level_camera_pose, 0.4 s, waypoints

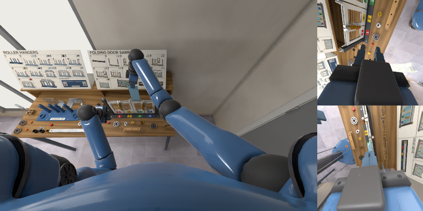R -171 570 509, -26 96 0, -1 0 100, 3. L -324 663 335, 0 92 39, 1 39 -92, 30. Base. Head 0 58. Camera 956, 0 85 53, 100 0 0
R457643377474596500499500600003 L419666334500592539501539408030 B500500500 E500500

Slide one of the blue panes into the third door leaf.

R457645377474596500499500600000
